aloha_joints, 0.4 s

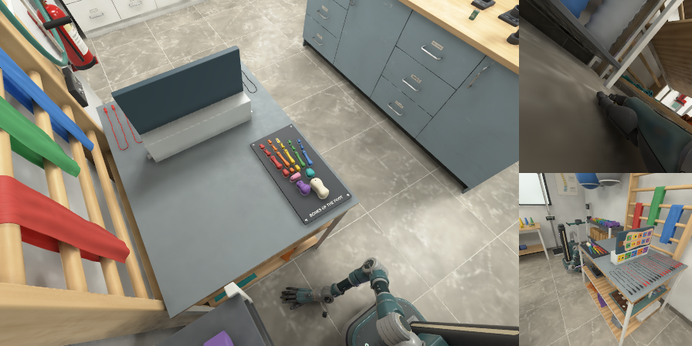R joints -44 31 4 92 -88 -30 136, 272 -454 -37, 45 -27 -85, 73 -44 52, 27, tips 65 91 86, 32 132 109, 6 133 120, -20 123 115, -43 100 102. Torso joints 18. Base. Camera 451 -486 1692, -24 -42 -88, -84 54 -2
[-0.775, 0.538, 0.078, 1.599, -1.532, -0.527, 2.368, 0.28, 0.065, 0.091, 0.086, 0.032, 0.132, 0.109, 0.006, 0.133, 0.120, -0.020, 0.123, 0.115, -0.043, 0.100, 0.102, 0.018, 0.000, 0.000, 0.000]

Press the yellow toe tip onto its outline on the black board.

[-0.774, 0.537, 0.078, 1.598, -1.528, -0.524, 2.367, 0.27, 0.065, 0.091, 0.085, 0.033, 0.134, 0.106, 0.006, 0.131, 0.121, -0.020, 0.122, 0.116, -0.043, 0.098, 0.103, 0.018, -0.002, 0.003, 0.001]
